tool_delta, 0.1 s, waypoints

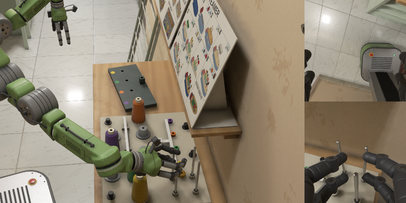R 93 976 952, 81 41 41, 45 0 -89, 22, tips 18 -19 147, 18 19 146, -18 19 146, -18 -19 147. L -423 1016 1822, 0 100 0, 38 0 -92, 126, tips 18 74 147, 18 -74 147, -18 -74 147, -18 74 147. Base. Camera 1144, 1 61 79, 100 -1 0

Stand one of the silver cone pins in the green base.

R492500508501501500499t500500499i500500500m500500500r500500500 L500500500500500500500 B500500500
